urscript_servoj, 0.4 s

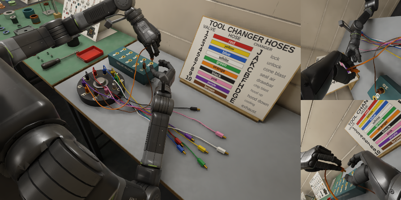R joints 18 12 -22 106 35 -28 75, 541 -9 162, 31 95 -1, 95 -31 0, 30, tips 15 24 124, 24 69 125, 6 69 125, -10 41 66, -21 39 60. L joints 79 22 -58 76 95 -78 -66, 550 25 201, 33 -11 -94, 30 95 0, 9, tips 15 -32 124, 24 -56 126, 6 -56 124, -11 -43 56, -22 -42 51. Torso joints 314. Base. Camera 17 -406 645, 53 43 -73, 64 -77 0
servoj([0.3154, 0.2065, -0.3823, 1.8545, 0.6145, -0.4834, 1.3106]) # right
rq_move(177) # right
set_thumb([0.015, 0.024, 0.124]) # right
set_index([0.024, 0.069, 0.125]) # right
set_middle([0.006, 0.069, 0.125]) # right
set_ring([-0.010, 0.041, 0.066]) # right
set_little([-0.021, 0.039, 0.060]) # right
servoj([1.3839, 0.3901, -1.0173, 1.3245, 1.6574, -1.3655, -1.1449]) # left
rq_move(232) # left
set_thumb([0.015, -0.032, 0.124]) # left
set_index([0.024, -0.056, 0.126]) # left
set_middle([0.006, -0.056, 0.124]) # left
set_ring([-0.011, -0.043, 0.056]) # left
set_little([-0.022, -0.042, 0.051]) # left
set_torso([0.314])
set_base([0.000, 0.000, 0.0000])

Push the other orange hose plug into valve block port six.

servoj([0.3580, 0.4775, -0.3868, 1.9262, 0.7767, -0.5869, 1.2695]) # right
rq_move(178) # right
set_ring([-0.010, 0.041, 0.065]) # right
set_little([-0.022, 0.039, 0.059]) # right
servoj([1.3904, 0.5229, -1.0314, 1.4281, 1.6083, -1.3177, -0.9672]) # left
rq_move(255) # left
set_thumb([0.017, -0.042, 0.121]) # left
set_index([0.022, -0.047, 0.123]) # left
set_middle([0.006, -0.054, 0.123]) # left
set_little([-0.022, -0.041, 0.051]) # left
